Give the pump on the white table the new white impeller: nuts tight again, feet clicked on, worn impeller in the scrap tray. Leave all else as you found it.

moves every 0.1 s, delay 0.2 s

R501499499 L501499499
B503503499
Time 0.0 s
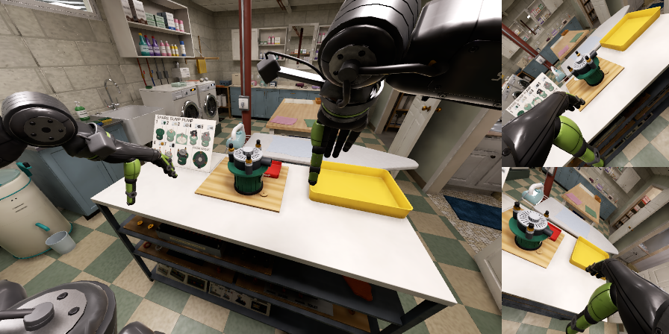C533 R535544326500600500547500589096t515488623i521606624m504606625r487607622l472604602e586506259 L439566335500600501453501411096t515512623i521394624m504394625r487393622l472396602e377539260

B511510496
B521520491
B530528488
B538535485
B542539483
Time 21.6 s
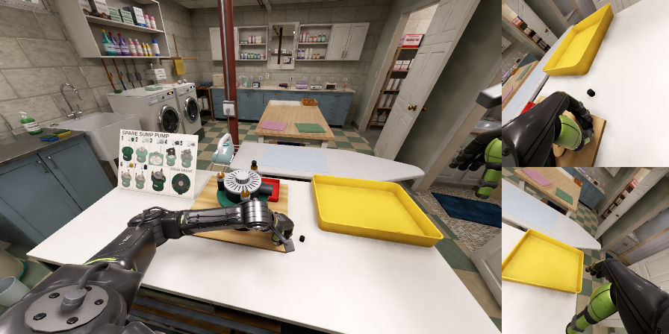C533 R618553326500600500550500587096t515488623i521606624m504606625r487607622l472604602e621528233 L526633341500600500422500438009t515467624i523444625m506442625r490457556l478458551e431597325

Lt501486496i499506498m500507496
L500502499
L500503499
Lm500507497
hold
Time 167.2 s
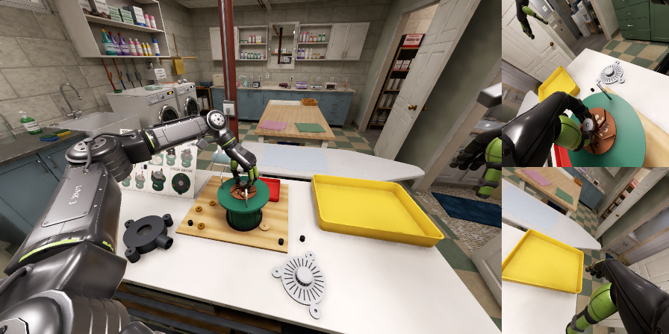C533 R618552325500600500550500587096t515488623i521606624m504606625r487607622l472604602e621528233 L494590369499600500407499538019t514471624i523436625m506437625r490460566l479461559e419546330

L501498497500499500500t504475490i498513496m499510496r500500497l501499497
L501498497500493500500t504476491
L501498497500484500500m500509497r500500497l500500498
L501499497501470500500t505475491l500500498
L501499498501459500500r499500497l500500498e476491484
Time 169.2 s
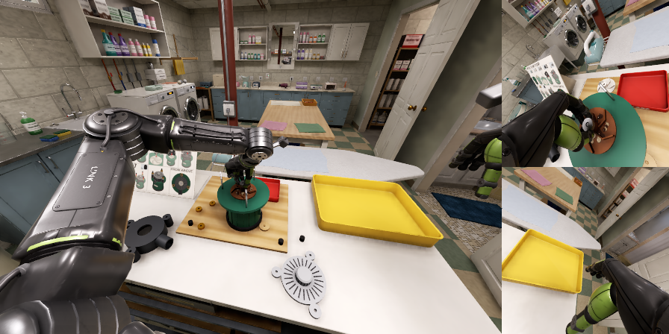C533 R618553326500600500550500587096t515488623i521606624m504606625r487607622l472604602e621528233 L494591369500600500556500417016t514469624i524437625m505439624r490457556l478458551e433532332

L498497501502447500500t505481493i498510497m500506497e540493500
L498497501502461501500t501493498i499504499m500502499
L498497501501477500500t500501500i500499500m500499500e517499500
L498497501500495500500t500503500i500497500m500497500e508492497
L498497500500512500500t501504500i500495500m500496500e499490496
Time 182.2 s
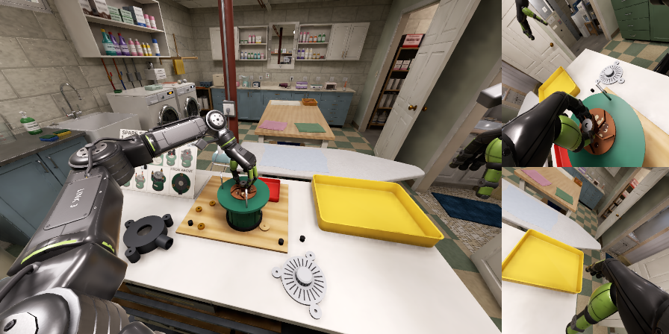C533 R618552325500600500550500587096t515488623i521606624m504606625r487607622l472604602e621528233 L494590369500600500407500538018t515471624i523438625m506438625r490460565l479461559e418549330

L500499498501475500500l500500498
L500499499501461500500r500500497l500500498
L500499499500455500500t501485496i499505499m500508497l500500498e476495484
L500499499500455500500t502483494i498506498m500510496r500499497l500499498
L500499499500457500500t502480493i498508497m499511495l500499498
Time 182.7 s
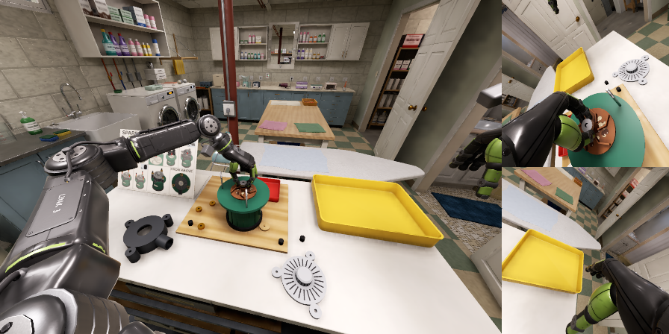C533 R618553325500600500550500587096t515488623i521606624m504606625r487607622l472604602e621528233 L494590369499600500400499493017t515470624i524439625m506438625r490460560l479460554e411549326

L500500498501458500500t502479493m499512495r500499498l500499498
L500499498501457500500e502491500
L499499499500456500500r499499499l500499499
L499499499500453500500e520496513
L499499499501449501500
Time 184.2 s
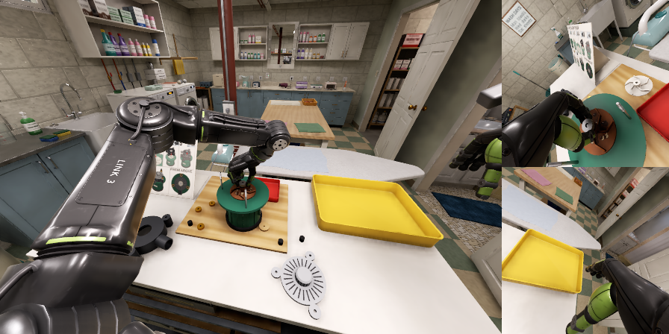C533 R618553325500600500550500587096t515488623i521606624m504606625r487607622l472604602e620528232 L494591369500600500598500478017t516470624i524439625m506438625r490457556l478458551e448527333

L498498499500498500500t501503500i500496500m500496500
L499499499500515500500t501504500i500493500m500493500r500500501e496495498
L499499499499534499500t500506500i500493501m500493500r500503503l500500503
L499500499499548500500r500502506l501502505
L499500499499554500500t499502500r500501504l501502506e464492493
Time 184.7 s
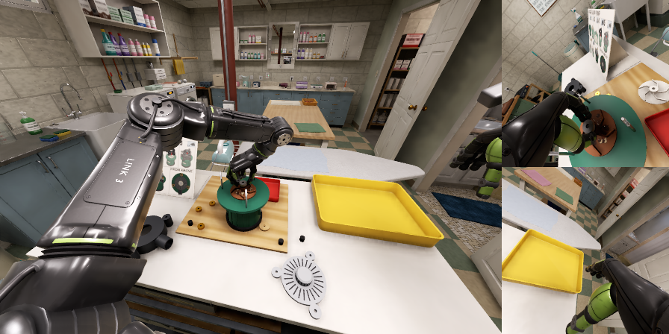C533 R618552325500600500550500587096t515488623i521606624m504606625r487607622l472604602e621528232 L494590369499600501599501487028t516475625i524433625m506432626r490458556l478458551e454526332

L499500499499555500500t500499500i500499500r500500503
L500500498499555500500r500500502
L500500498499555499500t500499500r500500502l500500502e450519493
L500500498499554499500r500500502
L499500499499553499500r500500502
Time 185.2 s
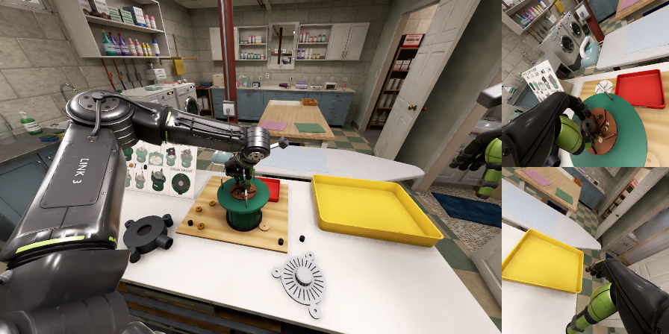C533 R618553325500600500550500587096t515488623i521606624m504606625r487607622l472604602e621528233 L494590369499600500540500408033t515477625i524430626m507429626r490460563l479460558e433524329

L500500499499551499500r500500502l500501501
L500500499499549499500r500500502e469518487
L500499499500545499500
L500499500500541499500
L500499500499539499500l501500500
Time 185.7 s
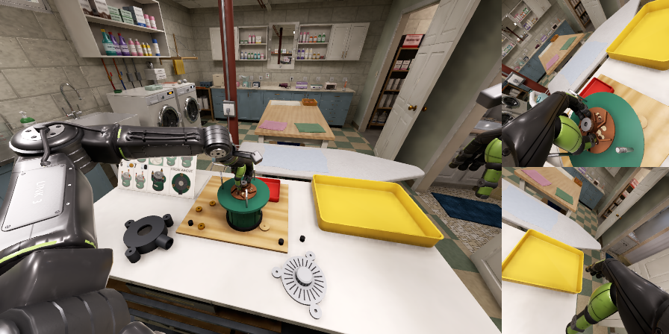C533 R618553326500600500550500587096t515488623i521606624m504606625r487607622l472604602e621528233 L494590369499600500446499416033t515477625i524430626m507429626r490460566l478461560e410536322

L500499500499539499500e500516504
L500499500500540500500e507521510
L499499500500542500500e513524514
L499499499499547500500
L500499499499546500500t500491500i500510500m500509500
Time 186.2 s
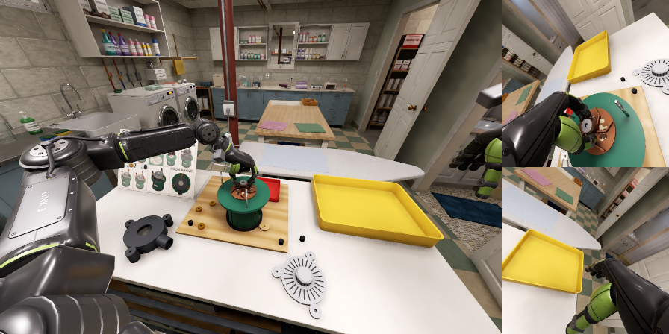C533 R618553326500600500550500587096t515488623i521606624m504606625r487607622l472604602e621528233 L494590369499600501403499476033t515477625i524430626m507429626r490460566l479461560e407544323

L501497499500535499500t500487500i500512500m500513500
L501498498500519500500t500497499i499502499m500502499
L500498498500500500500t500493497i499503498m499501498r500500499l500500499
L500499498501484500500t501484495i498507497m499504497r500500497l500500497
L499499498501467501500t501481494i499508497m499507497
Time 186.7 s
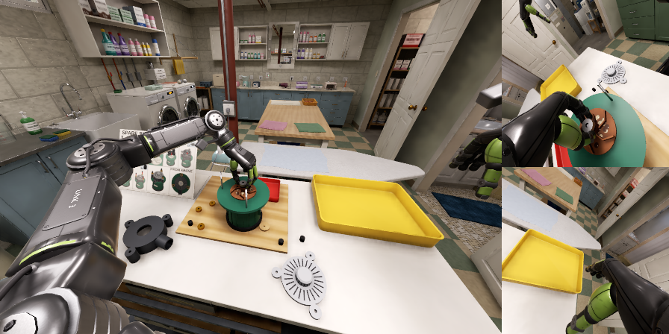C533 R618553325500600500550500587096t515488623i521606624m504606625r487607622l472604602e621528232 L494590369500600500406500534021t515472625i524436626m507436625r490460566l479461560e417549330

L500499498501455500500t503481494i499509497m500507497r500500497l501500497
L501499498501454500500t504481494i499510497r500500497l501499497
L501498498501456500500
L501498498501457500500r500500497l500500498e494490494
L501499498501458499500t505481494l500500498
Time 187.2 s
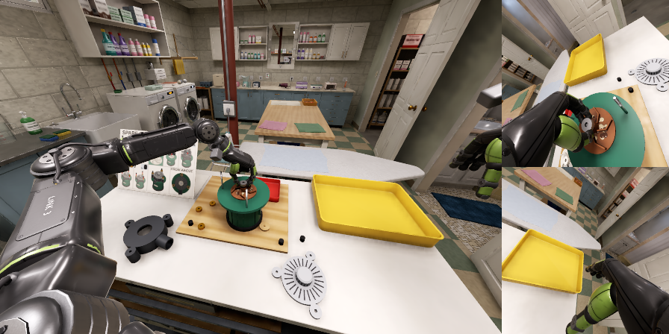C533 R618552325500600500550500587096t515488623i521606624m504606625r487607622l472604602e621528233 L494590369499600500406499466017t513469624i524437625m506437624r490460561l479460555e408549323

L501499498501458500500r500499497l500500498
L501499498501454501500e518496512
L501498499501450501500t506482494i498510497r500499498l500499498
L500498499501447500500
L500498499501445501500e544484520
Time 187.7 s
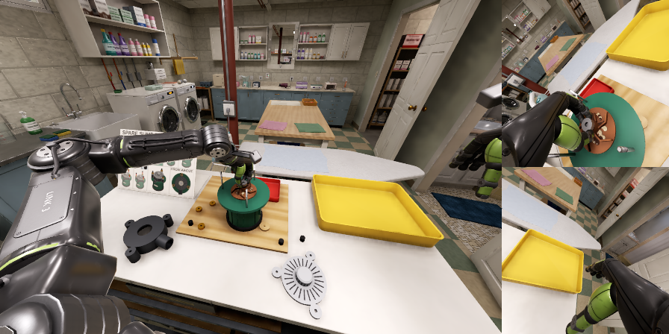C533 R618553326500600500550500587096t515488623i521606624m504606625r487607622l472604602e621528233 L494590369500600500462500407017t514469624i524437625m506437624r490459558l479460553e409545324

L500498500501445501500r499499499l500499499
L500498500501445501500e552486516
L500498500501444501500e553475509
L499497500501444502500e553467502
L498497500501444502500e551471498
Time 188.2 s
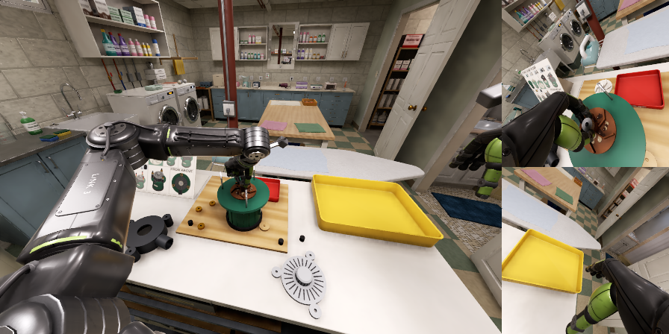C533 R618553326500600500550500587096t515488623i521606624m504606625r487607622l472604602e621528233 L494591369501600499559499420017t515469624i524437625m506438624r490458556l478458551e430539333

L498496501501445501500t503483495i498510497m500506498r500499500e546479496
L498496501501456500500t501492498i499504499m500502499e533492498
L498496500501471500500t500501500i500499500m500499500r500501500e519500500
L497497500501485501500t501502500i500497500m500498500r500501500e510503501
Lt501504500i500495500m500496500
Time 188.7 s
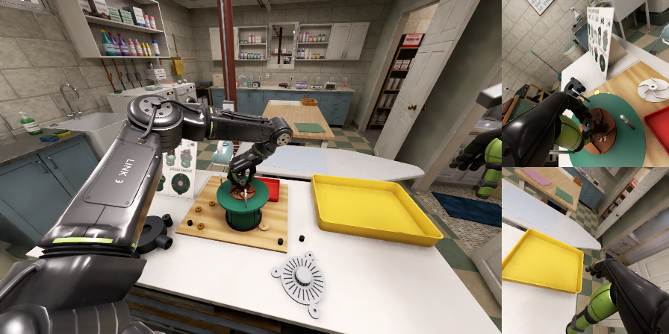C533 R618553325500600500550500587096t515488623i521606624m504606625r487607622l472604602e620528233 L494591369500600500600500498018t514470624i524436625m506437624r490457556l478458551e453526333

L499498499500499500500t501505500i500494500m500494500r500501502l500500502
Lt501504500m500495501r500501506l500501503
Lr500501505l501502506
L499499499500505500500t500501500l500501504
L499499499500513500500m500499500r500500502l500500502
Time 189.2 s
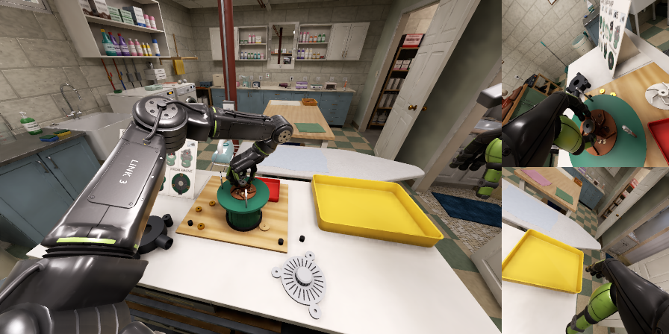C533 R618553325500600500550500587096t515488623i521606624m504606625r487607622l472604602e621528233 L494590369499600500600501507031t515476624i524430625m506431624r490459559l478459552e455527333

L499499499499528500500r500500502l500500502
L498500499499544500500r500500502
L499500499499552500500r500500502e468491494
L499499498499554500500r500500502l501500501
L499500498499554500500r500500502
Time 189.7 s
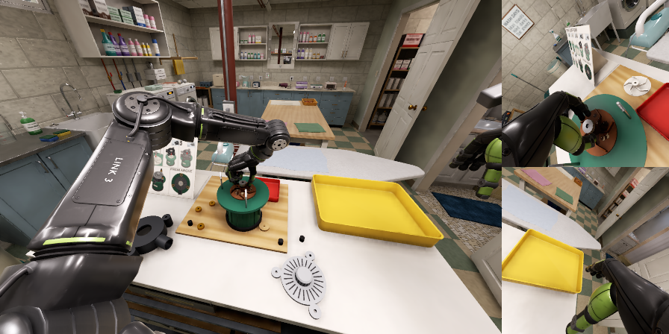C533 R618553325500600500550500587096t515488623i521606624m504606625r487607622l472604602e620528233 L494590369499600500594501466033t515477624i524430625m506429625r490460563l478460557e448525332

L499501499499554500500l500500501e453506490
L500500499499554499500l500501501
L500500498499555499500e449525488
L500500499499552499500
L499500499499549499500
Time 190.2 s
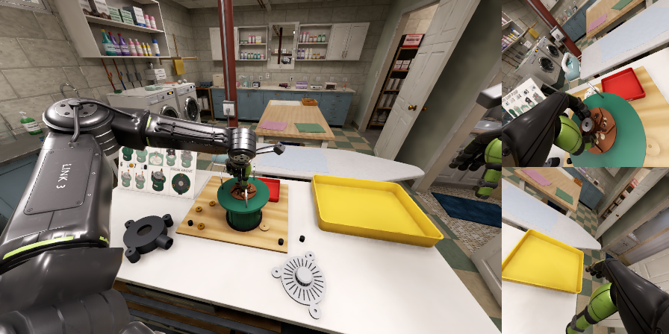C533 R618553325500600500550500587096t515488623i521606624m504606625r487607622l472604602e621528233 L494590369499600500508500400033t515477624i524430625m506429625r490460566l478461559e424526327

L499499499500546499500
L500499500500542499500
L500499500499539499500
L500499500499538499500
L500499500499539500500e503515506
